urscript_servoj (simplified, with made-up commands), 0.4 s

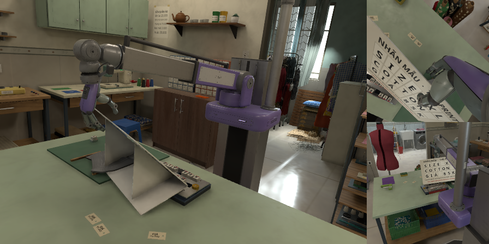R joints 11 98 312 1 -105 -4, 767 -124 272, -68 10 -72, 72 -7 -69, 59, tips 15 10 121, 21 85 123, 4 85 123, -12 85 119, -28 86 105. Torso joints 668. Base. Camera 1302 559 518, -79 -55 -27, -59 81 8
servoj([0.1937, 1.7060, 0.312, 0.0139, -1.8241, -0.0731])
rq_move(92)
set_thumb([0.015, 0.010, 0.121])
set_index([0.021, 0.085, 0.123])
set_middle([0.004, 0.085, 0.123])
set_ring([-0.012, 0.085, 0.119])
set_little([-0.028, 0.086, 0.105])
set_torso([0.668])
set_base([0.000, 0.000, 0.0000])

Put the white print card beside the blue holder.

servoj([0.1898, 1.7697, 0.307, -0.0050, -1.7193, -0.0799])
rq_move(91)
set_ring([-0.012, 0.086, 0.119])
set_little([-0.028, 0.086, 0.106])
